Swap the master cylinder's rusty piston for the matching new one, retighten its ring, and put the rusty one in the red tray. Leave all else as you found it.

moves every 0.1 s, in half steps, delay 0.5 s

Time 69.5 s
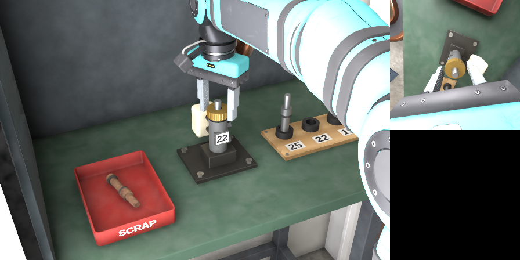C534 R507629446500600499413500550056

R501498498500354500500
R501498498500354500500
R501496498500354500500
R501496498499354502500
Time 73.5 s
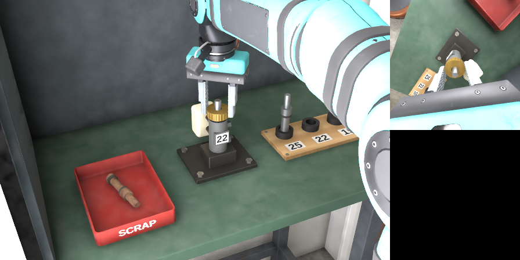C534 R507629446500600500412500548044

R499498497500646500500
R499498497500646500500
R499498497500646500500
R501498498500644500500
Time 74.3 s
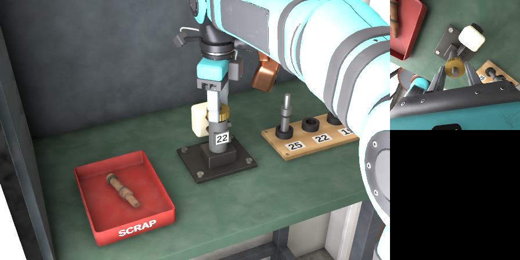C534 R507629446500600500544500590044

hold
hold
R501498498500454500511
R501498498500410500500
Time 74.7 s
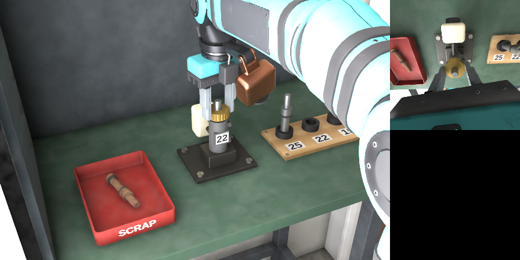C534 R507629446500600500586500552044

R501498498500372500500
R501498498502358501500
R501498498502354501500
R501496498502354501500
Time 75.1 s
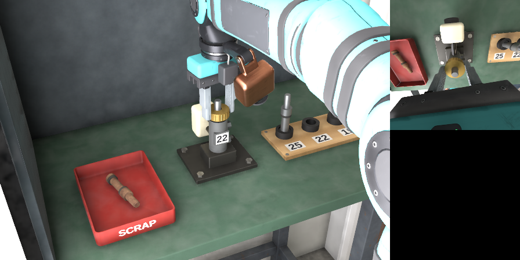C534 R507629446500600500586500551044

R501496498500354500500
R501496498501354498500
R501498498500354500500
R501498498502354501500
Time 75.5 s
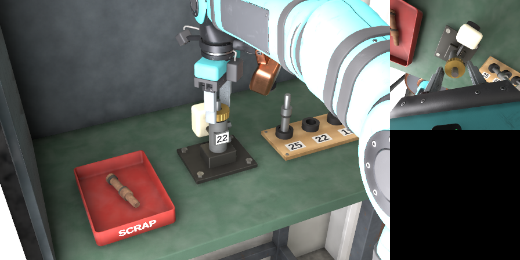C534 R507629446500600500536501593055

R501498498502354501500
R501498498502354501500
R501498498500354500500
R501498498500354500500
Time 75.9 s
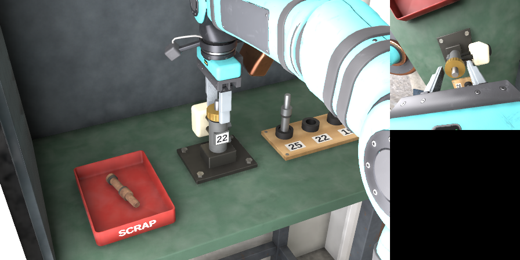C534 R507629446500600500457501590055

R501498498500354500500
R501498498500354500500
R501496498500354500500
R501496498499354502500
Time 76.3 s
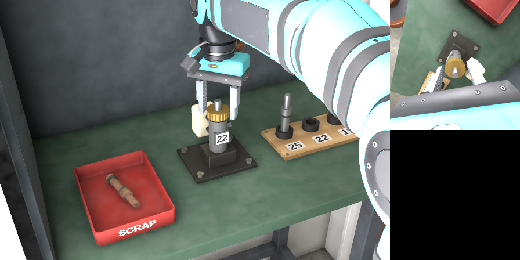C534 R507629446500600500405500531055

R501496498499354502500
R501498498499354502500
R501498498500354500500
R501498498500354500500
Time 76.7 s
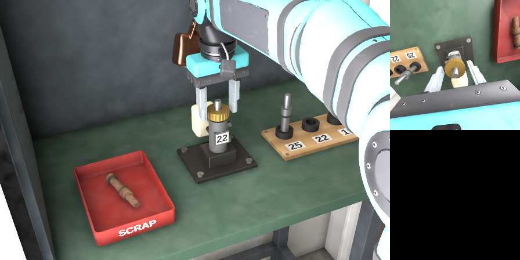C534 R507629446501600500412500452055

R501498498500354500500
R501498498500354500500
R501498498500354500500
R501498498500354500500
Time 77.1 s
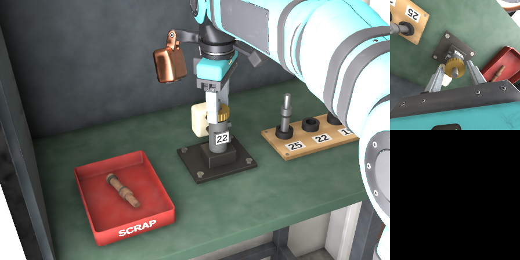C534 R507629446500600500474500403055

R501498498500354500500
R501498498500354500500
R501498498500374500460
R501496498500416500460
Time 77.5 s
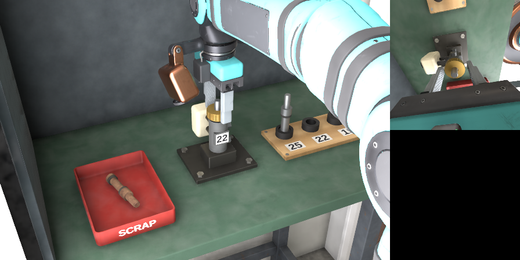C534 R507629446500600500553500415055

R501496498500458500460
R501496498501486498490
R501496498500518500490
R501498498500562500490
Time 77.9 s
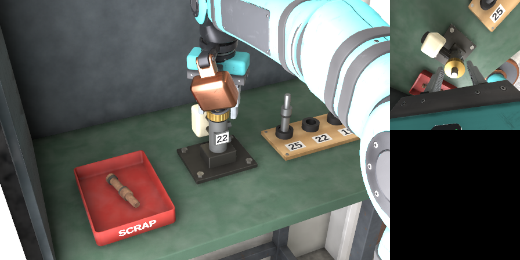C534 R507629446500600500598500480051

R501498498500606500500
R501498498500632500500
R501498498500642500500
R501498498500646500500
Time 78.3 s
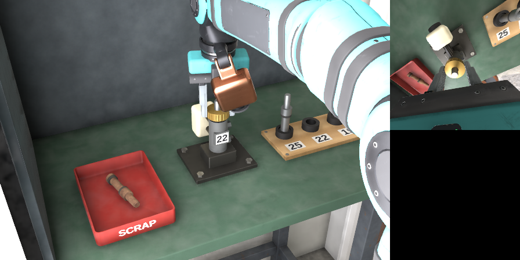C534 R507629446500600500600500506044

R501498498500646500500
R501498498500646500500
R501498498500646500500
R502498496500646500500
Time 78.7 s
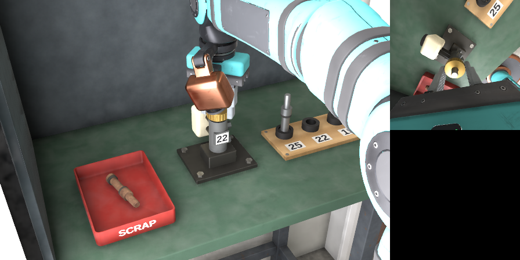C534 R507629446500600500588500453044

R502498496499646502500
R502498496499646502500
R502498496499646502500
R502498496500646500500
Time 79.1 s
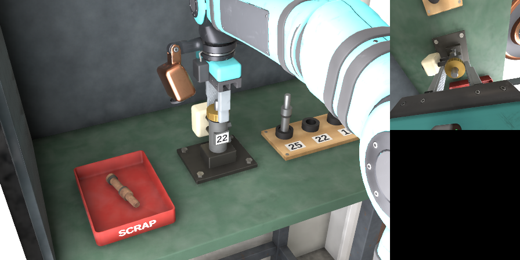C534 R507629446500600500527500404044

R502498496500646500500
R502498496499648502500
R502498496499648502500
R502498496499646502500
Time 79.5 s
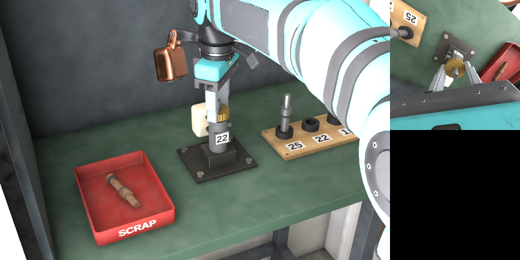C534 R507629446500600500449500414044

R502498496500646500500
R502498496500646500500
R502498496500646500500
R502498496500646500500
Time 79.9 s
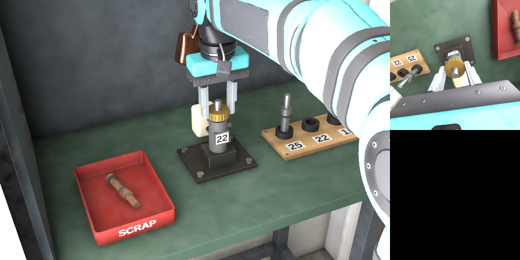C534 R507629446500600500402500479044

R502498496500646500500
R501498498500646500500
R501498498500646500500
R501498498500646500500
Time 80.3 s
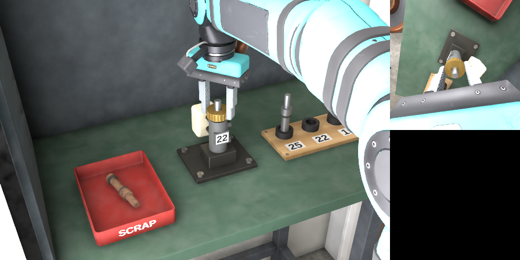C534 R507629446500600500417500556044

R501498498500648500500
R501498498500648500500
R501498498500644500500
R501498498500610500500
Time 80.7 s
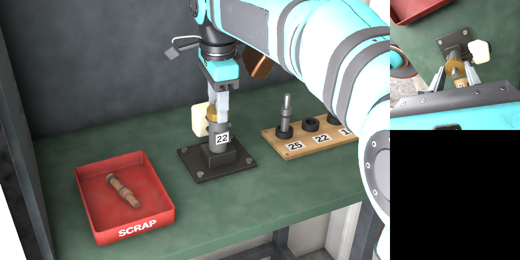C534 R507629446500600500484500599044

R501496498500566500500
hold
hold
hold
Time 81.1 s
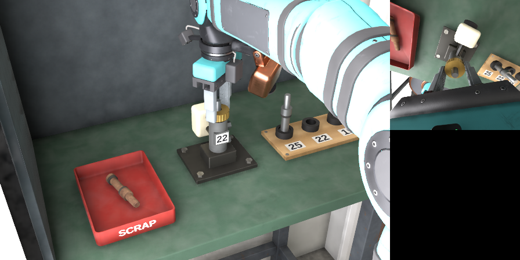C534 R507629446500600500561500579044

hold
R501496498500454500511
R501496498500410500500
R501496498500372500500
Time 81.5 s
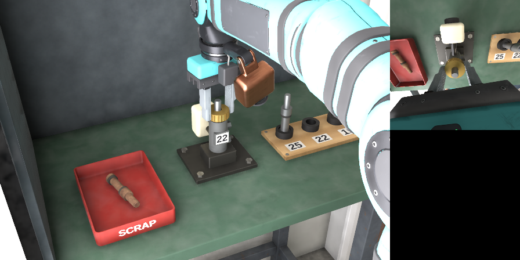C534 R507629446500600500586500550044

R501498498500358500500
R501500498502354501500
R501498498502354501500
R502498496502354501500
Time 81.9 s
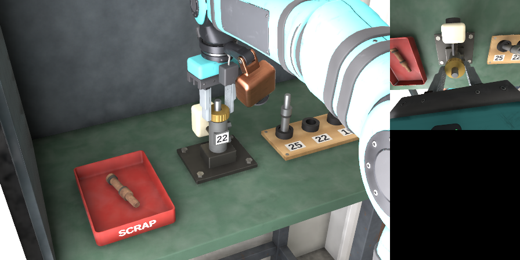C534 R507629446500600500581500559054

R501498498503354499500
R501498498501354498500
R501498498500354500500
R501498498500354500500
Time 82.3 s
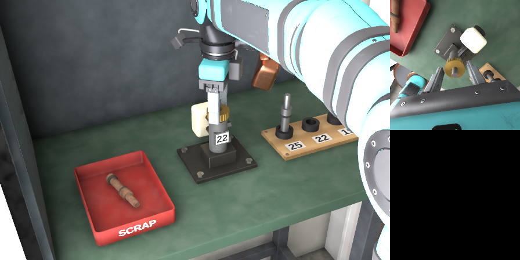C534 R507629446500600499517501599055

R501498498500354500500
R501498498502354501500
R501496498502354501500
R501496498499354502500
